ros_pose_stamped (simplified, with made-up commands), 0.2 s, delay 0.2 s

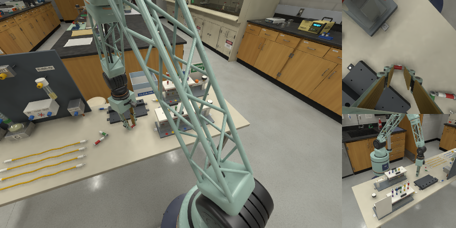R 660 125 27, 1 0 -100, -44 90 0, 37. Base. Camera 50 170 682, 61 -35 -71, -50 -87 0
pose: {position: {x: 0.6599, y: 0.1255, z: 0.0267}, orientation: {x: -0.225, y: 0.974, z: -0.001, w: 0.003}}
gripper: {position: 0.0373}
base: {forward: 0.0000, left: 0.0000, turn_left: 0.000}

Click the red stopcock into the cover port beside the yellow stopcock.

pose: {position: {x: 0.6601, y: 0.1255, z: 0.0268}, orientation: {x: -0.225, y: 0.974, z: -0.001, w: 0.003}}
gripper: {position: 0.0516}
base: {forward: 0.0000, left: 0.0001, turn_left: 0.000}
